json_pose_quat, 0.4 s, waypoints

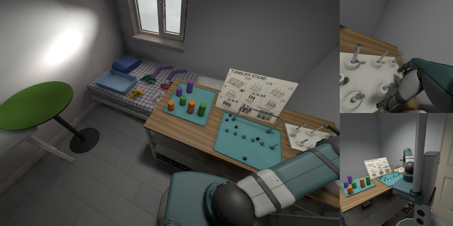R 485 -649 93, 0 0 -100, 53 -85 0, 70, tips 15 -11 123, 16 106 124, 6 43 79. Base. Camera 13 187 770, 60 12 -79, 20 -98 0
{"arm": {"position": [0.485, -0.649, 0.093], "rotation": [0.000, 0.961, 0.276, 0.001], "gripper": 0.070, "thumb": [0.015, -0.011, 0.123], "index": [0.016, 0.106, 0.124], "middle": [0.006, 0.043, 0.079]}, "base": [0.000, 0.000, 0.000]}

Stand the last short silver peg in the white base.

{"arm": {"position": [0.485, -0.644, 0.095], "gripper": 0.059, "thumb": [0.015, 0.004, 0.125], "index": [0.015, 0.094, 0.126], "middle": [0.006, 0.043, 0.074]}, "base": [0.000, 0.000, 0.001]}
